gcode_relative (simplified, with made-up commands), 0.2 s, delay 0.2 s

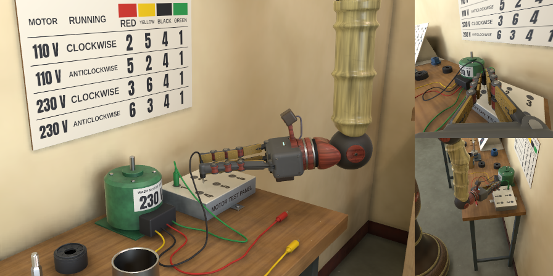R 663 158 100, 65 74 -14, 75 -65 7, 10. Base. Camera 6 703 419, 74 -61 -29, -63 -77 0

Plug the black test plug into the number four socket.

G91 G1 X0.9 Y-0.5 Z-0.3 A0.1 B0.0 C-0.1 S0.4
